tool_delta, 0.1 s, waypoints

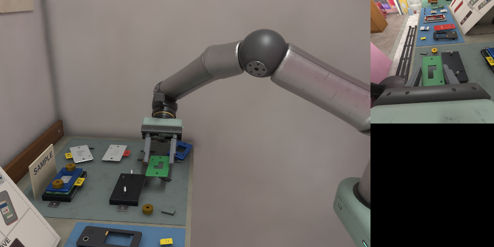R -54 404 710, -3 58 -81, -100 0 4, 55. Base. Camera 1337, 1 38 92, 100 -4 0

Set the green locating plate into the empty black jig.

R519559526500500500493 B500501500
